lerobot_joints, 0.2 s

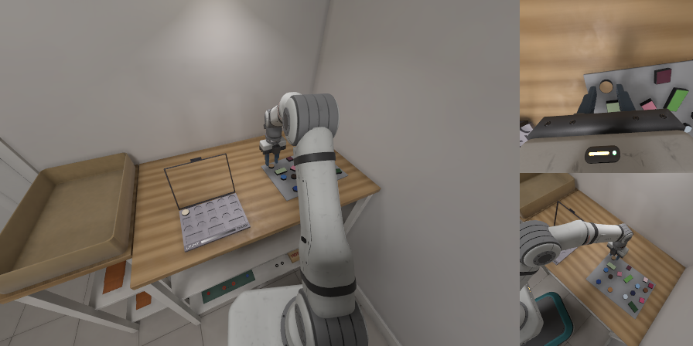R joints -2 39 83 0 58 -16, 678 22 839, 1 1 -100, 31 -95 -1, 37. Torso joints 372. Base. Camera 6 142 1408, 72 -7 -69, -9 -100 0
{"j1.pos": -1.9, "j2.pos": 39.4, "j3.pos": 82.6, "j4.pos": 0.5, "j5.pos": 57.6, "j6.pos": -16.3, "grip.pos": 33, "t1.pos": 371.7, "forward.pos": 0.0, "left.pos": 0.0, "turn_left.pos": 0.0}

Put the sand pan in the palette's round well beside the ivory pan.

{"j1.pos": -1.9, "j2.pos": 39.9, "j3.pos": 83.2, "j4.pos": 0.5, "j5.pos": 56.6, "j6.pos": -16.3, "grip.pos": 33, "t1.pos": 371.7, "forward.pos": 0.0, "left.pos": 0.0, "turn_left.pos": 0.0}
